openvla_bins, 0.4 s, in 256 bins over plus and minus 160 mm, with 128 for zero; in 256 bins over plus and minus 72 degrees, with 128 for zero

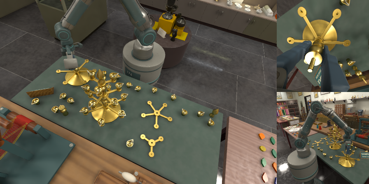R -430 -183 1004, -9 58 81, 38 77 -51, 35. Base. Camera 878, 9 -58 -81

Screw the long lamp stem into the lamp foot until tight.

115 126 129 120 181 199 71 128 128 128
